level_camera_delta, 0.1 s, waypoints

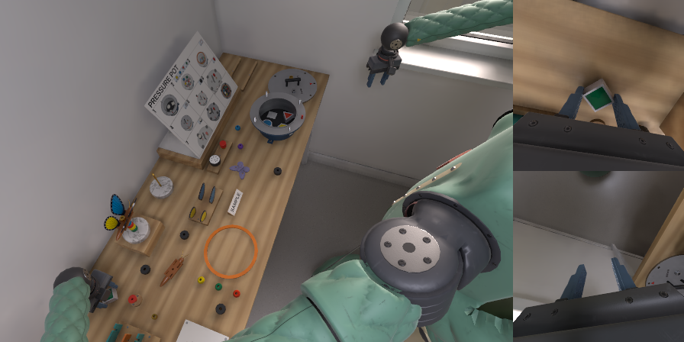R 446 894 923, 0 100 0, -98 0 -19, 47. L -532 1048 148, 0 100 0, 33 0 95, 52. Base. Camera 1073, -4 86 50, 100 4 0

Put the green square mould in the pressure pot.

R501500500500500500500 L501445501501500500495 B500500500
